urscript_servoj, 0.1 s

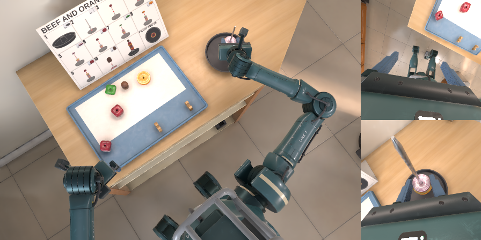R joints 120 87 -107 110 -128 82 66, 470 -548 966, 52 -52 -68, -70 -71 1, 44. L joints 156 20 -125 78 -32 101 -135, 399 121 1166, 0 0 -100, 0 -100 0, 110. Torso joints 260. Base. Camera 210 3 2153, 15 -17 -97, -73 -69 0
servoj([2.0894, 1.5163, -1.8734, 1.9142, -2.2278, 1.4354, 1.1597]) # right
rq_move(152) # right
servoj([2.7148, 0.3431, -2.1781, 1.3687, -0.5528, 1.7572, -2.3628]) # left
rq_move(0) # left
set_torso([0.260])
set_base([0.000, 0.000, 0.0000])

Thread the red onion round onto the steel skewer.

servoj([2.0920, 1.5150, -1.8698, 1.9131, -2.2250, 1.4398, 1.1563]) # right
rq_move(111) # right
set_base([0.000, 0.000, -0.0001])
